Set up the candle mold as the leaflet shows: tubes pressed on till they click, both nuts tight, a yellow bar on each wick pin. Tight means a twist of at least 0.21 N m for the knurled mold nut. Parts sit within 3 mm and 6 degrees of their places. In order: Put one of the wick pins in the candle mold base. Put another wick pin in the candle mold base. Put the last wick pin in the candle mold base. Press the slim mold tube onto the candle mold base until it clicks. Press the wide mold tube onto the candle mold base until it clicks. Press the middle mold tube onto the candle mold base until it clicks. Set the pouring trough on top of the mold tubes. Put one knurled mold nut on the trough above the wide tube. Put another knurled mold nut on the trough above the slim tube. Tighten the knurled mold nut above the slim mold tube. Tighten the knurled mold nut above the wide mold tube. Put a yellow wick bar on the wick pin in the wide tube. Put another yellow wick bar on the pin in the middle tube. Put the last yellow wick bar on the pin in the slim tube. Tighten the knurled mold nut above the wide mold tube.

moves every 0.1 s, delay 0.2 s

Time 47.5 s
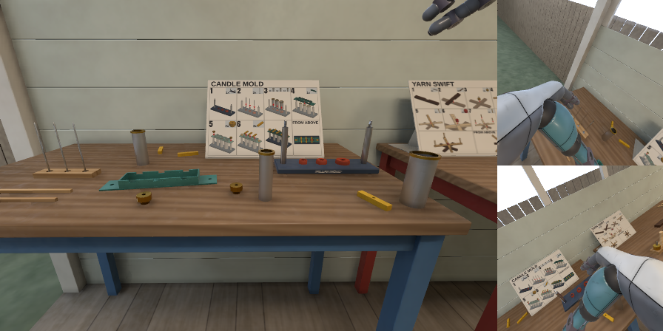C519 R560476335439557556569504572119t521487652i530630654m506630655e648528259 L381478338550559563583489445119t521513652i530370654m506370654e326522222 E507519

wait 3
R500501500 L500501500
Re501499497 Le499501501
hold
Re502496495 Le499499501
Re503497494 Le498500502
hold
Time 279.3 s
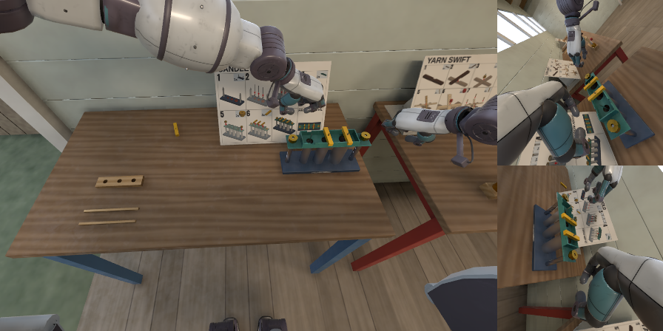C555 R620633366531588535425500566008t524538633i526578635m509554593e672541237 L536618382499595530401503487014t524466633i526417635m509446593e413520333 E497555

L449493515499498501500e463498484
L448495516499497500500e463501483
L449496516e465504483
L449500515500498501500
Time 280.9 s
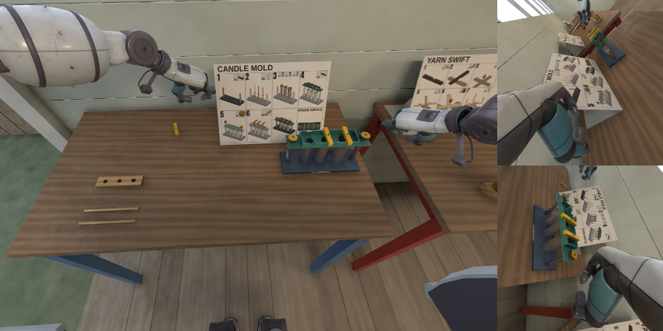C555 R620633366531588535425500566008t524538633i526578635m509554593e672541237 L451630408493595529403501475014t524466633i526417635m509446593e363536306 E497555

L468541510501497500500e498525497
L467542510e498528496
L467542509500498501500
L468539510500498501500
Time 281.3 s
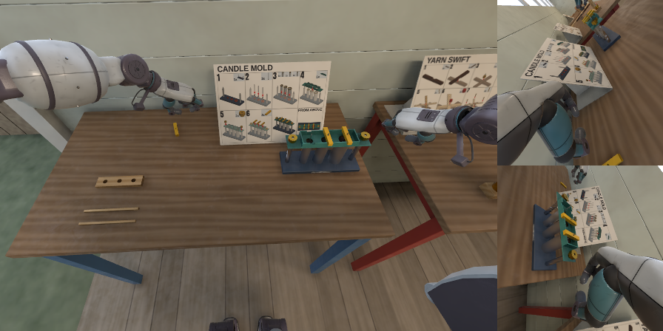C555 R620633366531588535425500566008t524538633i526578635m509554593e671541237 L438646411492595529404501472014t524466633i526417635m509446593e361548304 E497555

L471536510501498501500
L477531507501498500500
L484522505e503514499
L491511502e502505501
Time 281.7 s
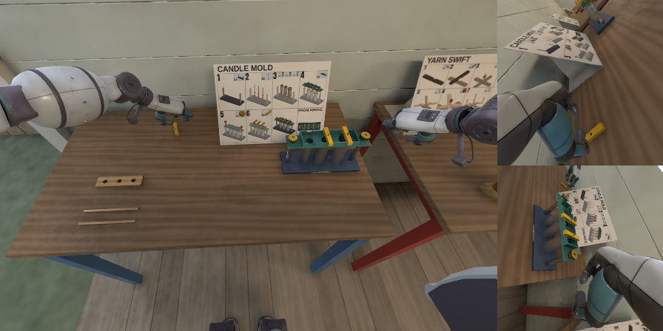C555 R620632366531588535425500566008t524538633i526578635m509554593e671541237 L425663415491596528405500469014t524466633i526417635m509446593e362562302 E497555

Le501501500
hold
hold
L501508500t500498500i500502500
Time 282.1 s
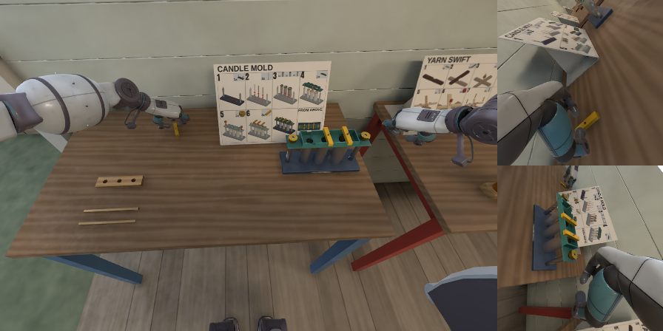C555 R620633366531588535425500566008t524538633i526578635m509554593e671541237 L420669417491595529405501468014t524466633i526417635m509446593e363566302 E497555

L501514501i500501500
L501515501t500496499i500503499m500500498
L500512501t500501500i500500501m500499500
L500508499t500500499i500502499m500500499
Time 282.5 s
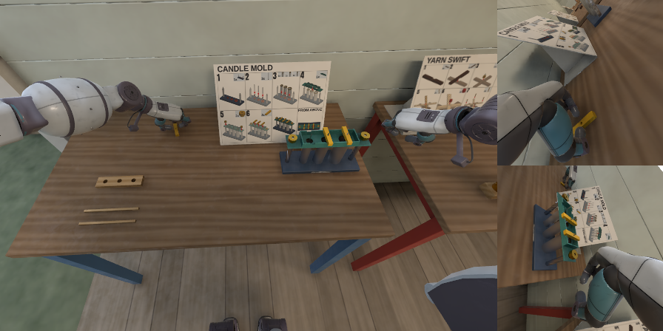C555 R620633366531588535425500566008t524538633i526578635m509554593e671541237 L420673417491595529405500468012t524465633i526418635m509446593e364568302 E497555

Lt500501500i500501500m500500501
L499502499
Lt500498500i500502500m500500499
Lt500497499i500503500m500501496
